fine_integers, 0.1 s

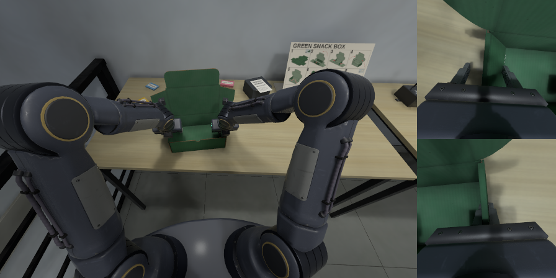R 551 -113 22, 44 1 -90, 3 -100 0, 9. L 543 120 48, 47 2 -88, 4 -100 0, 74. Base. Head -5 52. Camera 45 -6 615, 61 -5 -79, -9 -100 0
55110,-11303,2247,-30520,-452,-7087,948,54346,12040,4833,-30379,-525,-7549,7353,0,0,0,-862,9067

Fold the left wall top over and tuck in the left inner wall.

55286,-11358,776,-30401,-437,-7555,872,54421,12124,4277,-30380,-524,-7536,3353,0,-3,-1,-854,9071
